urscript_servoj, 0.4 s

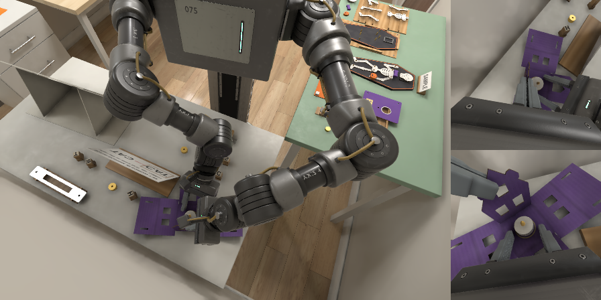R joints 92 -20 -125 85 -75 -34 30, 560 39 17, 68 -11 -73, -15 -99 0, 52. L joints 85 25 -91 84 -53 6 -107, 616 61 93, 14 -54 -83, -97 -24 0, 2. Torso joints 676. Base. Camera 708 181 767, -46 -12 -88, -26 97 1
servoj([1.5996, -0.3442, -2.1835, 1.4828, -1.3027, -0.5972, 0.5227]) # right
rq_move(134) # right
servoj([1.4819, 0.4415, -1.5948, 1.4635, -0.9331, 0.1078, -1.8699]) # left
rq_move(251) # left
set_torso([0.676])
set_base([0.000, 0.000, 0.0000])

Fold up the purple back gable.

servoj([1.6358, -0.3476, -2.1490, 1.5390, -1.3571, -0.5797, 0.5772]) # right
rq_move(42) # right
rq_move(254) # left
set_base([0.000, 0.000, -0.0005])
